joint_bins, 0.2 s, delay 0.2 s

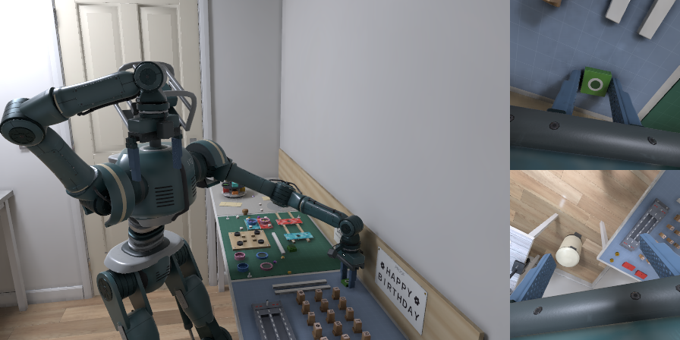R joints -9 140 45 95 -36 106 -142, 332 -252 1313, 0 0 -100, 0 100 0, 110. L joints 62 31 -60 49 62 -85 68, 592 329 816, 0 1 -100, -82 57 0, 38. Torso joints 407. Base. Camera 997 -811 1551, -55 79 -27, 82 57 0

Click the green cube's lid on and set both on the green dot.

128 128 128 128 128 128 128 255 129 131 129 134 129 124 130 0 128 128 128 128
